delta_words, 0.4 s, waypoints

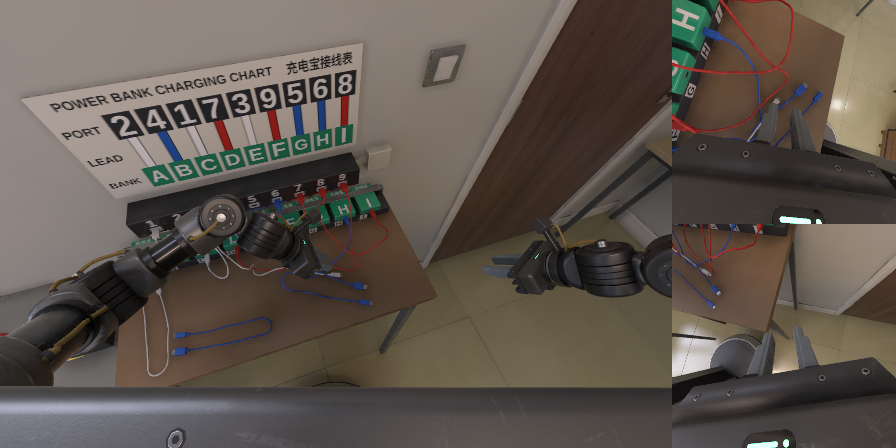R 350 607 299, -40 81 43, 73 0 68, 27. L -26 662 334, 56 82 13, 37 -10 -92, 19. Base. Head 0 56. Camera 770, 0 83 56, 100 0 0

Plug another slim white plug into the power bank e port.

R right 0 L right 15 down 39 away 6 tipaway 3 cw 16 tipleft 6 B500500500
